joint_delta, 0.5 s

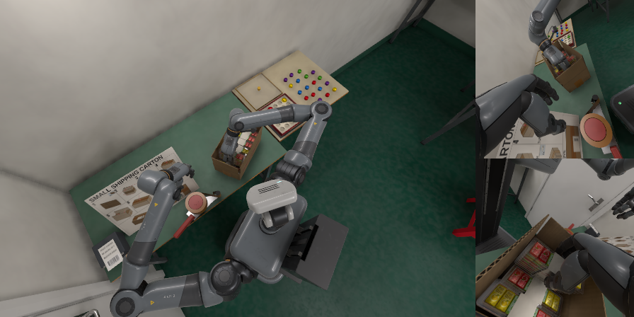R joints -25 95 23 134 128 -65 -66, 360 -256 927, 3 4 -100, -8 100 3, 32, tips 17 21 124, 26 70 125, 6 70 124, -14 43 56. L joints 79 60 -50 125 108 -73 -3, 430 -8 1079, -1 9 -100, -5 99 9, 43, tips 17 -17 123, 26 -77 125, 6 -77 124, -13 -40 67. Torso joints 601. Base. Camera 79 119 1968, 21 -33 -92, -87 -49 -2

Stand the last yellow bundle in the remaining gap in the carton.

R460451560500477456501485t502518496i499489497m500491497r500500500 L500497497499497501501501t500500500i500500500r500500500 B500500499
